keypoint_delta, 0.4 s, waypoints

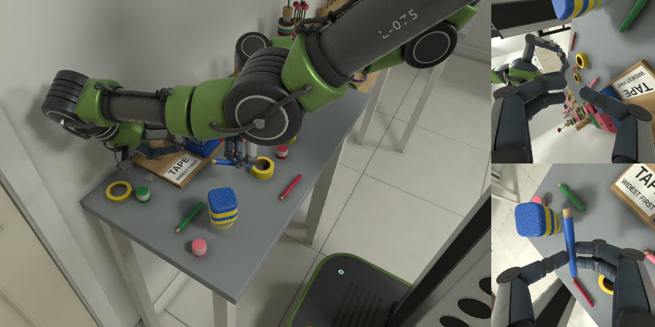R -1 585 546, -24 90 -38, -32 29 90, 6, tips 0 -13 127, 12 10 130, -12 10 130. L -117 544 562, 87 46 20, -50 84 23, 17, tips 0 17 130, 12 -17 131, -12 -17 130. Base. Camera 689, 2 72 69, 100 -3 0

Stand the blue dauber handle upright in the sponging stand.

R462499536497502506501499495t500506497i500494497m500494497 L527536512513478505509466500t500501499i500500500m500500500 B500500500
